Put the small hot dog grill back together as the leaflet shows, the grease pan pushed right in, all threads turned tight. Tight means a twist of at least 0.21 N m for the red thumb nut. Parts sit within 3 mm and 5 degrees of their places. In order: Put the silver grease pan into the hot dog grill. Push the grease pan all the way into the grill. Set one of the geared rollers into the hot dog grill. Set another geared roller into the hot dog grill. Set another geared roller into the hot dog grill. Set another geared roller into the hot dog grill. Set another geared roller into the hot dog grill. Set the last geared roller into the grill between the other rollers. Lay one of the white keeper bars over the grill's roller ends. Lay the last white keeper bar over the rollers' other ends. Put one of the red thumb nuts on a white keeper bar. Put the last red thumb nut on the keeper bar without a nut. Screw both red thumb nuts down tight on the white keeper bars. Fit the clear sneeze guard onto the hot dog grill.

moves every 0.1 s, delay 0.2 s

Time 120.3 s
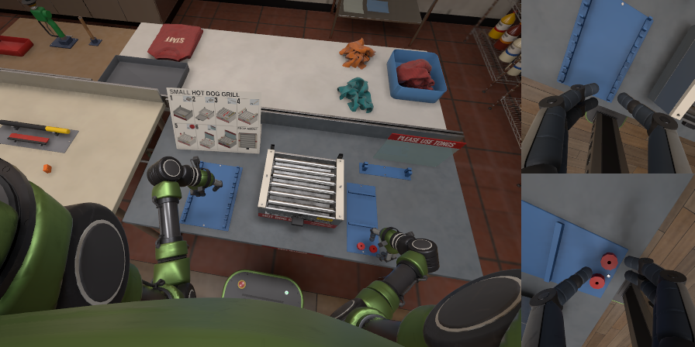C562 R613741293500600500534500406045t500468645i512531647m488531647e551656232 L452702338502599513598495517026t500522646i512479647m488479647e449655243

R501518500t500506500i500495500m500494500
R500518500t500506500i500495500m500494500
R500516499t500505500i500495500m500494500
R499511499t500506500i500495500m500494500
R500506499t500506500i500495500m500494500
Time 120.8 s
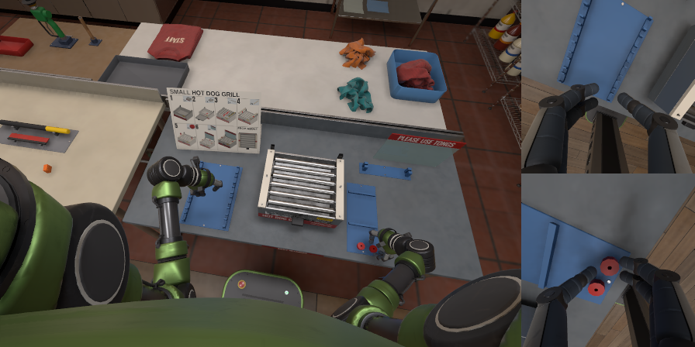C562 R614745293500600500534500406032t500475646i512524647m488524647e553656234 L452702338502599513598495517026t500522646i512479647m488479647e449655243

Rt500501500i500495500m500499500
Rt500504498i500497499m500496498
Rt500513495i500491497m500490496
Rt500521491i500486494m500484494
Rt500522490i500484494m500483494
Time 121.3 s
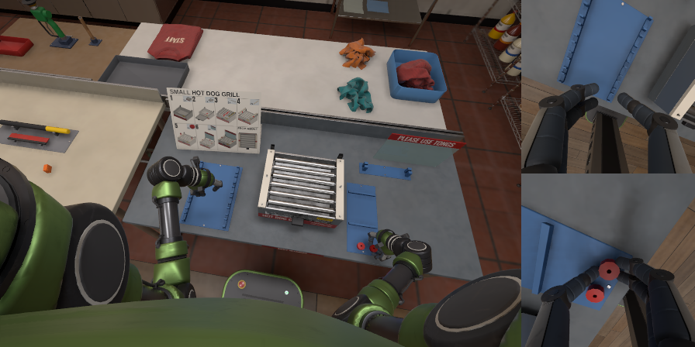C562 R614748293500600500534500406021t500480646i512519647m488518647e555656234 L452702338502599514598495517026t500522646i512479647m488479647e449655243

Ri500483493
Rm500483493
hold
R500498499
R500494499
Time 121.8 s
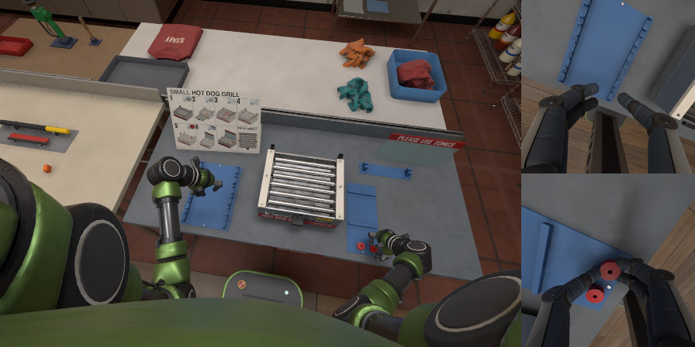C562 R614749293500600500534500406017t500483644i512518646m488517646e554656234 L452702338502599513598495517026t500522646i512479647m488479647e449655243

R499487500
R499474503
R497463509500498500500
R495454523500494500500
R491450537499491500500
R486449548499488500500
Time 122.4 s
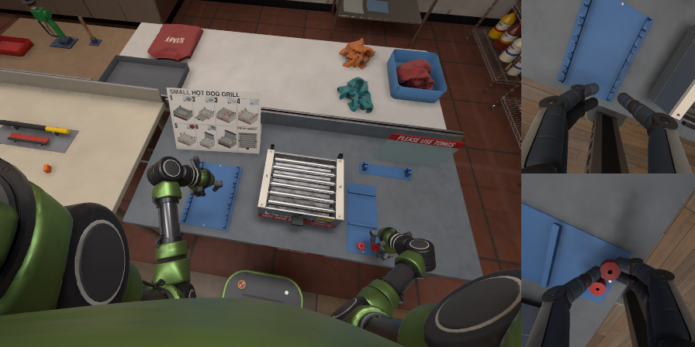C562 R614743294500600500535500406017t500483644i512518646m488517646e553656233 L452702338502599513598495517026t500522646i512479647m488479647e449655243

R481449553499487500500
R474450554499486500500
R468450553499486500500
R461452550499487500500
R456455548500487500500
